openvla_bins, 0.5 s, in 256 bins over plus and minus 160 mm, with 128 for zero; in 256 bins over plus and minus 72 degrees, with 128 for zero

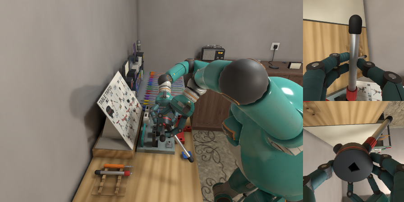R 56 88 886, -5 80 -60, 100 3 -4, 56, tips 0 -39 145, 12 35 146, -12 34 146. L 45 108 743, -59 80 12, -81 -58 -6, 9, tips 0 13 145, 12 -13 146, -12 -13 146. Base. Camera 747, 1 -88 -47

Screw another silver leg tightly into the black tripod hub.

128 128 128 128 128 128 83 128 128 128 128 128 128 128 128 128 127 128 126 128 128 128 0 128 128 128 128 128 128 128 128 128 128 128 128
